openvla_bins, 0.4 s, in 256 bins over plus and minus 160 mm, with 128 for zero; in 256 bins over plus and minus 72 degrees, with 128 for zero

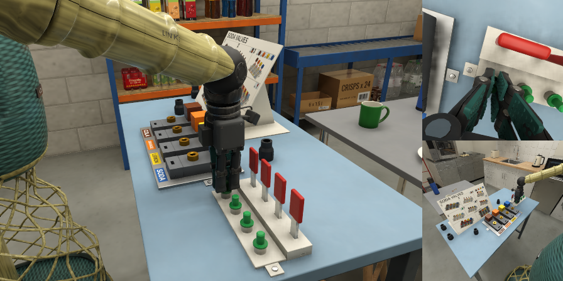R 31 84 671, 4 91 42, 31 39 -87, 7. Base. Camera 405, -4 -91 -42

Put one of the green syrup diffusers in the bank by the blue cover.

115 89 131 128 128 128 2 128 128 128
